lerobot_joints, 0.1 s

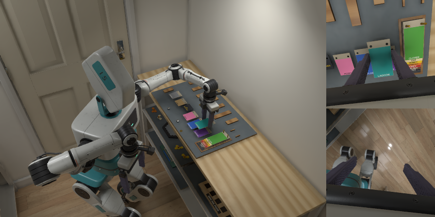R joints -10 134 46 119 -38 91 -128, 297 -225 249, 0 0 -100, 0 -100 0, 128. L joints 84 66 -71 101 91 -105 82, 442 366 76, -1 0 -100, 74 -68 -1, 57. Torso joints 243. Base. Camera 726 -838 1308, -31 67 -68, 92 39 -3
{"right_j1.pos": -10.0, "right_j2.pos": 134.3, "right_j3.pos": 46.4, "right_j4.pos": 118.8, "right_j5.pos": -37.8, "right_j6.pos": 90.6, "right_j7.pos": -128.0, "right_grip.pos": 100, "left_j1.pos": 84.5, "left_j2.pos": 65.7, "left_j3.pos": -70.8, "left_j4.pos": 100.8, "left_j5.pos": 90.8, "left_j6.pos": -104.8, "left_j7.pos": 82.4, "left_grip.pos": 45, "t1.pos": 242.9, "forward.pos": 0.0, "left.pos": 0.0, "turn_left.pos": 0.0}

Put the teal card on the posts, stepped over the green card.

{"right_j1.pos": -10.0, "right_j2.pos": 134.2, "right_j3.pos": 46.4, "right_j4.pos": 118.8, "right_j5.pos": -37.8, "right_j6.pos": 90.7, "right_j7.pos": -128.0, "right_grip.pos": 100, "left_j1.pos": 85.2, "left_j2.pos": 56.2, "left_j3.pos": -71.2, "left_j4.pos": 92.7, "left_j5.pos": 88.0, "left_j6.pos": -104.9, "left_j7.pos": 83.2, "left_grip.pos": 40, "t1.pos": 243.1, "forward.pos": 0.0, "left.pos": 0.0, "turn_left.pos": 0.0}
